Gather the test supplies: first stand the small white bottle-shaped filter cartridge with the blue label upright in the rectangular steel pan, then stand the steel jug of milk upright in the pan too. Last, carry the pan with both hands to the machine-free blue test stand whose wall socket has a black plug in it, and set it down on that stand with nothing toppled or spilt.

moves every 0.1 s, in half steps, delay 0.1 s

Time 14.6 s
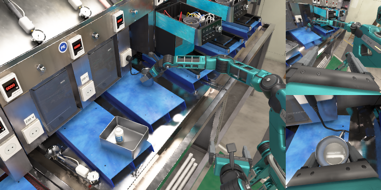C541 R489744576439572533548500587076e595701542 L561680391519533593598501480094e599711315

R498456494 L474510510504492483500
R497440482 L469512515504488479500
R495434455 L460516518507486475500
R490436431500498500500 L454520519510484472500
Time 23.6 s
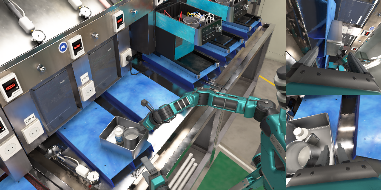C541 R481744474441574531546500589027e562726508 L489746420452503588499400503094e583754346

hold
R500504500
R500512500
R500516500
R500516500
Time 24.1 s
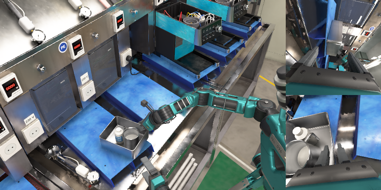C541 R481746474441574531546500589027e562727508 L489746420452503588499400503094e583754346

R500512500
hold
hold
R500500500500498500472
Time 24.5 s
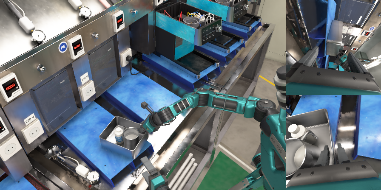C541 R481748474441574531546500589027e562728508 L489746420452503588499400503094e583754346

hold
R500500500500500500500
hold
hold
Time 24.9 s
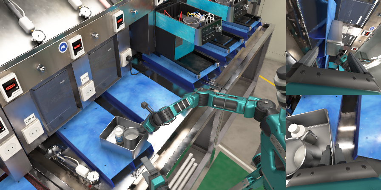C541 R481748474440574530545500589007e562728509 L489746420452503588499400503094e583754346

hold
R502500499
R509500494
R517500489
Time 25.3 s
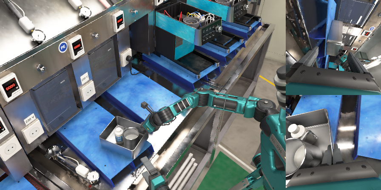C541 R481748474441574531546500589007e562728509 L488746420452503588499400503094e583754346

R526500479
R533500474
R528500478
R518500486500498500500
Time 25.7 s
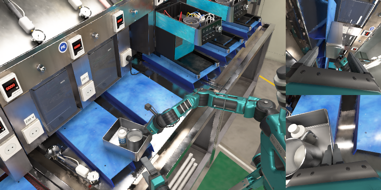C541 R487748469441574530546500589007e562729509 L488746420452503588499400503094e583754346

R508500493
hold
hold
hold
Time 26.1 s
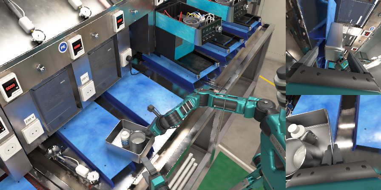C541 R489748468441575530545500589007e562729509 L489746420452503588499400503094e583754346

hold
hold
hold
L494500513
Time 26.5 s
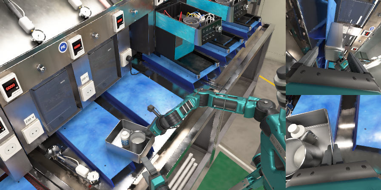C541 R489748468441575530545500589007e562729509 L489746420452503588499400503094e583754346

L486502529
L480502542
L478500548500502500500
L480500542
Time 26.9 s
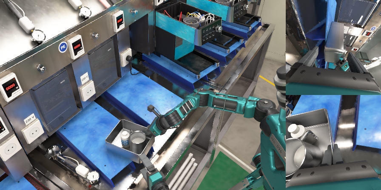C541 R489748468441575530545500589007e562729509 L485747426452503588499400503094e580751355

L484502530
L491502514
hold
hold
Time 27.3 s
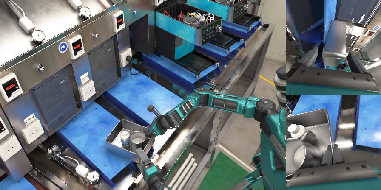C541 R489748468441575530545500589007e562729509 L483747432453503588499400503094e578748361

L500500500500500500460
L500500500500500500460
L498498501500500500460
L498498501500500500460
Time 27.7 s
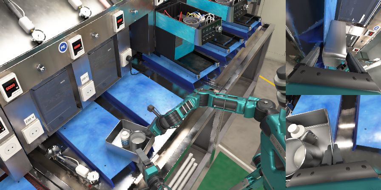C541 R489748468441575530545500589007e562729509 L483747432453503588499400503077e578748361

L500500500500500500460
L500500500500500500490
L500500500500500500490
L500500500500500500490
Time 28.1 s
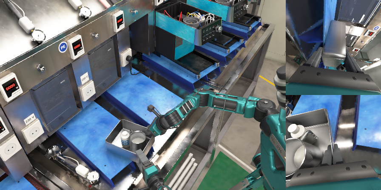C541 R489748468441575530545500589007e562729509 L482747432453503588499400503070e578748361

hold
hold
hold
hold
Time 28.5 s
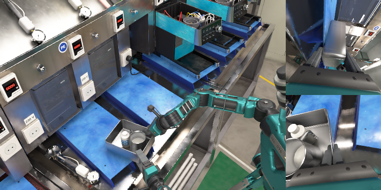C541 R489748468441575530545500589007e562729509 L482747432453503588499400503070e578748361

R500490500 L500492500
R501482502 L501482502
R506466509 L506466509
R512458519 L511458522
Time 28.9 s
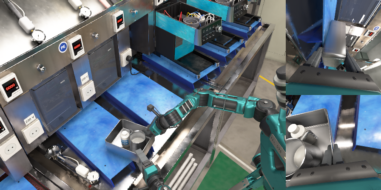C541 R489746469441575530545500589007e562728509 L482745432453504588498400503070e578747360

R521466541 L519468542
R530482559501502502500 L526484561500502500500
R536492574 L532494575
R538496579501502502500 L535498581500502500500
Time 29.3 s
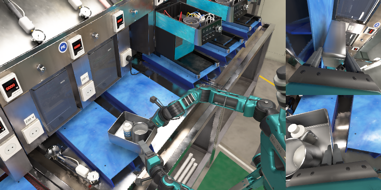C541 R494740479441575530546500589007e568727519 L487739443454504588498400504070e578747362

R539496581 L535498583501504502500
R538496579501502504500 L535498583
R538496579501502502500 L537498582
R539496581 L537498582500504500500
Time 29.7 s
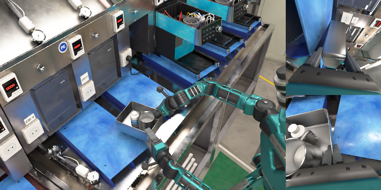C541 R502740497442575532548500588007e580727533 L495739461455504589499400503070e578747369

R539496581501502502500 L537498582
R541496581501502502500 L537500582500504500500
R538496579501502502500 L536498580500504500500
R536498574501502502500 L534500575500504500500
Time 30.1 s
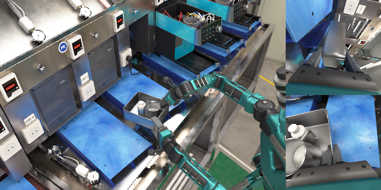C541 R511740515443575533550500587007e596725544 L502739480457504590498400503070e578744380

R532504563 L530506563
R523512547 L524514549
R512522525 L512524525
R505530507 L503532507e507512512
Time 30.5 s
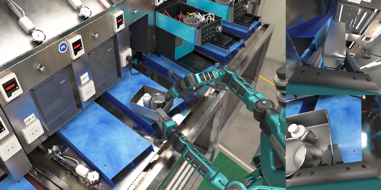C541 R517743528443575534551500586007e607724549 L508742492458504590498400503070e581745388

R500524500 L500526500e503504503
R500514500 L500516500500502500524e501500504
R502504499 L503506501e500498500
L502504499
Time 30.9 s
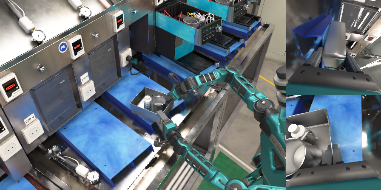C541 R517748528443575534551500586007e608724549 L508746493458503591498400503070e581746389

hold
hold
hold
hold
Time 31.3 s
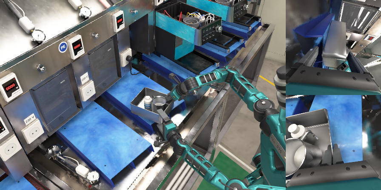C541 R517748528442575534550500586007e608724549 L508747492459503591499400503094e581746389

hold
R499498503500502500500 L506498489
R498498505500504500500 L511496474
R496498510500510500500 L519492451
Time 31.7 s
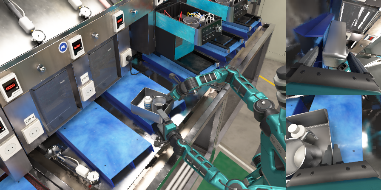C541 R517748528443575534551500586007e608724549 L509747491459504591498400503094e580746384

R495498515500516500500 L530484434
R493498516500520500500 L537466425
R490498517500520500500 L539450424
R490498519500520500500 L535444426
